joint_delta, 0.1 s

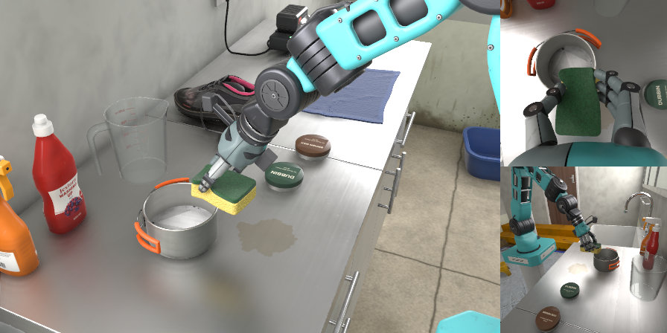R joints 15 21 118 -5 8 83, 531 -106 131, 54 -5 -84, -10 -100 0, 42, tips 0 -33 122, 19 21 124, 0 23 124, -19 24 123. Camera 213 484 619, 33 -75 -58, -92 -40 0

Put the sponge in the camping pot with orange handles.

R471509484524505533485t500507499i500498500m500496499r500496500
